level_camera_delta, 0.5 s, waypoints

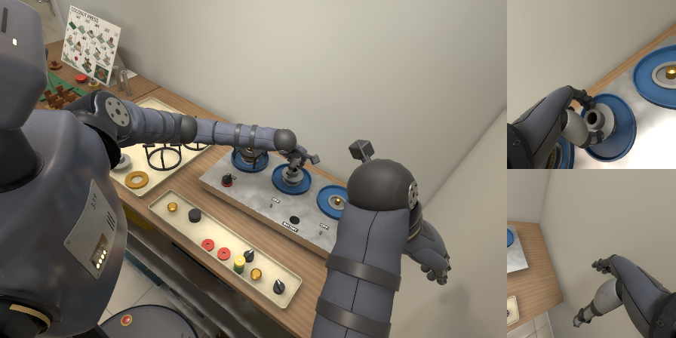R 271 439 243, 0 100 0, 100 0 6, 96, tips 15 -12 123, 21 106 124, 4 106 125, -13 107 122, -28 104 102. L 216 755 761, 0 100 1, -59 0 -81, 50, tips 15 -14 124, 24 -79 125, 7 -79 125, -10 -41 66, -22 -40 59. Base. Camera 871, 6 71 70, 100 -9 0

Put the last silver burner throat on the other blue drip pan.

R500500500 L500466500500500500501t500501500i500500500m500500500r500500500l501501501 B500500500
